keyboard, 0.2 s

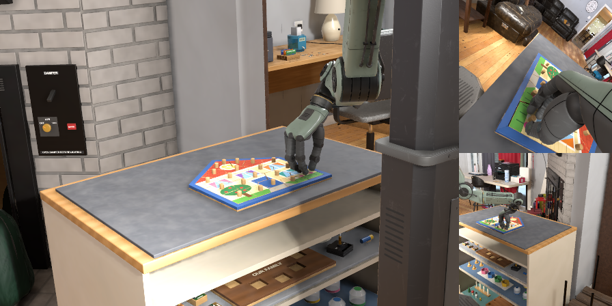R 186 572 1601, 0 100 0, -83 0 -56, 14, tips 19 39 149, 31 72 150, 8 73 150, -13 49 76. Base. Camera 615, -1 31 95, 100 5 0

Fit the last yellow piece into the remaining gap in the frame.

> r8 s1 ring 0 0 2
